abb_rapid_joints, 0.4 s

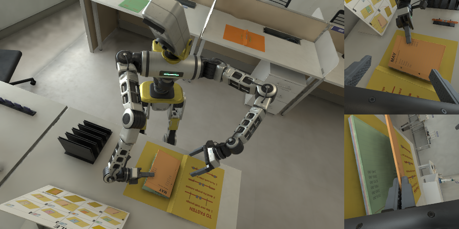R joints 79 -12 140 55 112 101 130, 494 -79 72, -5 95 -29, 14 30 95, 3. L joints 110 43 -126 94 -27 38 -97, 501 96 236, 11 -73 -68, -93 17 -33, 110. Torso joints 462. Base. Camera 807 -174 1064, -56 19 -80, 9 98 17
T_ROB_R: MoveAbsJ [78.6,-11.6,140.4,54.8,112.4,100.5,130.0], vmax, fine, tool0;
T_ROB_R: g_MoveTo 2.9;
T_ROB_L: MoveAbsJ [110.1,43.3,-126.4,93.6,-27.5,37.9,-97.0], vmax, fine, tool0;
T_ROB_L: g_MoveTo 110.0;
Set_torso [462.5];
Set_base [0.0,0.0,0.0];

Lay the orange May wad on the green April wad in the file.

T_ROB_R: MoveAbsJ [77.8,-11.2,140.5,53.7,112.6,100.2,130.0], vmax, fine, tool0;
T_ROB_R: g_MoveTo 0.0;
